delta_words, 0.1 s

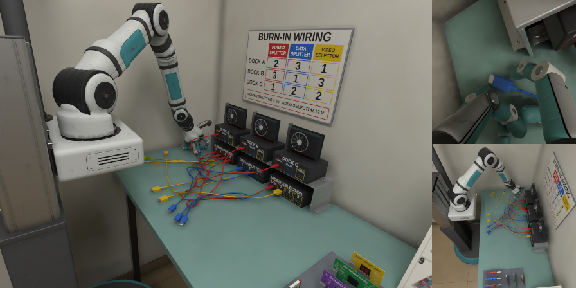R -54 486 1205, 38 82 43, -54 57 -61, 39, tips 0 28 100, 25 -8 147, 16 22 108, -16 22 108, -25 -8 147. Base. Camera 1305, 2 36 93, 100 -6 0

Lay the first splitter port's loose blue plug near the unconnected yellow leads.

R down 7 tipaway 0 close 1t500500500i500500500m500500500r500500500l500500500
